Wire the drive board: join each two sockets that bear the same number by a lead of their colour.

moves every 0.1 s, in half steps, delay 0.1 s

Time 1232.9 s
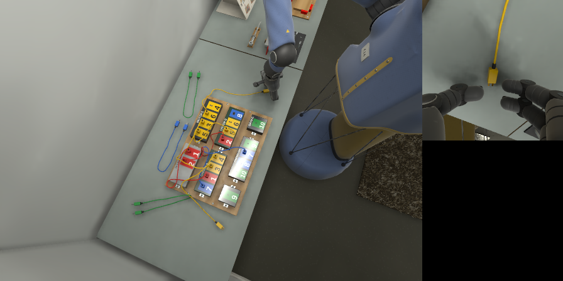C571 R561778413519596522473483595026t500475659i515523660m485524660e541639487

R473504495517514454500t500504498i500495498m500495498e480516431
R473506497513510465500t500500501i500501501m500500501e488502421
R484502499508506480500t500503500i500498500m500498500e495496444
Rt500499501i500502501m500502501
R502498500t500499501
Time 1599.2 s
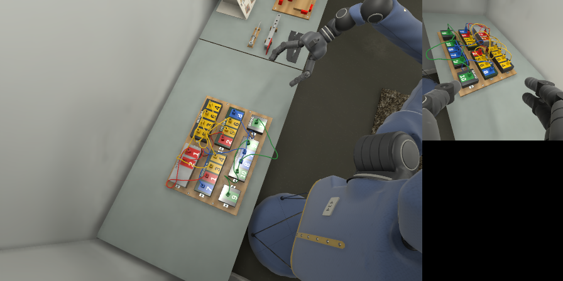C571 R564721401429561465443481580111t500432677i515566678m485566678e718712392

hold
hold
hold
hold
hold
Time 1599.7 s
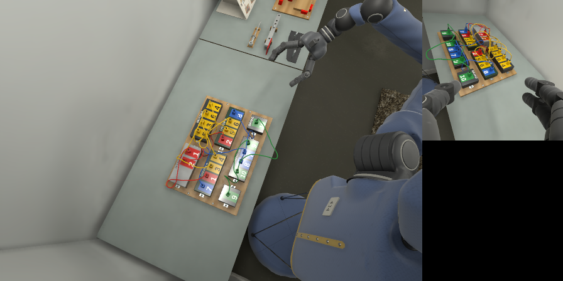C571 R564721401429561465443481580111t500432677i515566678m485566678e718712392

done
